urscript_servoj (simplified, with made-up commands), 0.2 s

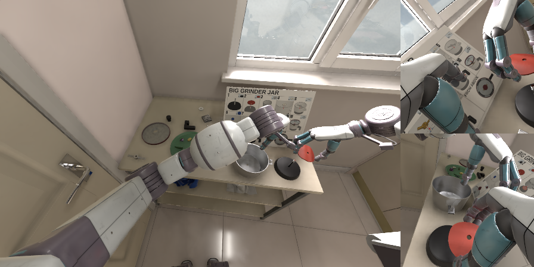R joints 76 91 -89 101 136 -53 -72, 455 -504 941, -15 19 -97, 51 85 9, 71, tips 21 12 153, 34 103 155, 9 103 155. L joints 54 -2 -65 101 17 -73 28, 540 -365 971, 13 -14 -98, -64 74 -19, 119, tips 21 14 152, 30 -130 154, 6 -130 154. Torso joints 539. Base. Camera 143 -6 1511, 63 -5 -78, -7 -100 0
right: servoj([1.3279, 1.5920, -1.5565, 1.7558, 2.3701, -0.9318, -1.2613])
right: rq_move(104)
right: set_thumb([0.021, 0.012, 0.153])
right: set_index([0.034, 0.103, 0.155])
right: set_middle([0.009, 0.103, 0.155])
left: servoj([0.9454, -0.0333, -1.1356, 1.7614, 0.2947, -1.2792, 0.4805])
left: rq_move(0)
left: set_thumb([0.021, 0.014, 0.152])
left: set_index([0.030, -0.130, 0.154])
left: set_middle([0.006, -0.130, 0.154])
set_torso([0.539])
set_base([0.000, 0.000, 0.0000])

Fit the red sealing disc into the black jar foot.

right: servoj([1.3234, 1.5984, -1.5470, 1.7798, 2.3153, -0.8560, -1.0871])
right: rq_move(108)
right: set_thumb([0.021, 0.013, 0.153])
right: set_index([0.033, 0.102, 0.155])
left: servoj([0.9517, -0.0287, -1.1396, 1.7583, 0.3131, -1.2609, 0.4854])
left: set_thumb([0.021, 0.013, 0.152])
set_base([0.000, 0.000, -0.0001])
